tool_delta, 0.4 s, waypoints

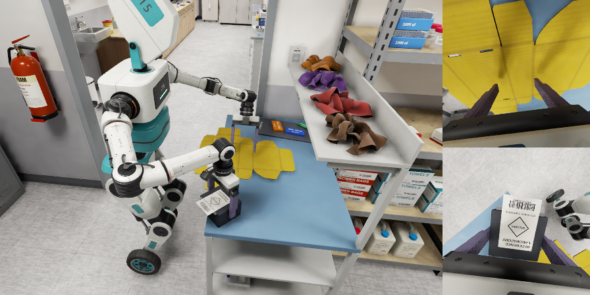R 19 757 685, 0 100 0, -61 0 79, 120. L 128 761 1051, -6 87 -49, 99 0 -11, 100. Base. Camera 1621, 1 58 81, 100 -2 0

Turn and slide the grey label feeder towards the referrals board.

R482488490500500531497 L501499500500500500500 B500500501
